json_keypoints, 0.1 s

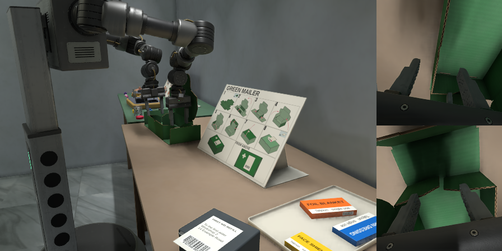R 449 -157 862, 1 0 -100, -99 17 -1, 63. L 390 -33 895, -2 -22 -98, 97 -24 3, 59. Base. Camera -247 -1273 1200, 54 80 -26, 83 -56 -2
{"right": {"points": [447.3, -157.9, 982.2, 489.8, -164.4, 862.7, 408.0, -150.5, 861.7]}, "left": {"points": [393.1, -7.1, 1011.8, 428.7, -42.6, 895.9, 352.0, -23.9, 893.6]}, "base": [0.0, 0.0, 0.000]}

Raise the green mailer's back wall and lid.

{"right": {"points": [447.4, -158.9, 973.3, 488.1, -165.4, 853.2, 406.2, -151.5, 853.4]}, "left": {"points": [403.4, 13.9, 1015.9, 439.9, -28.6, 901.6, 361.2, 3.1, 896.3]}}
